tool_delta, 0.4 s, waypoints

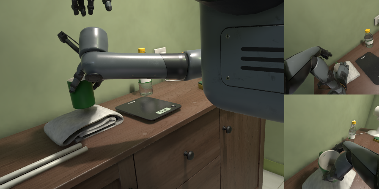R -224 185 775, -61 76 22, 34 -1 94, 71, tips 17 3 124, 28 91 125, 6 91 125, -16 86 121. L -126 -41 734, 0 100 0, 66 0 -75, 96, tips 17 13 122, 29 -106 123, 6 -107 125, -18 -107 121. Camera 342, -3 30 95, 99 11 0

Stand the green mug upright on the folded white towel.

R498497523501500501485t503524499i499486500m500493500r500500500 L500501499
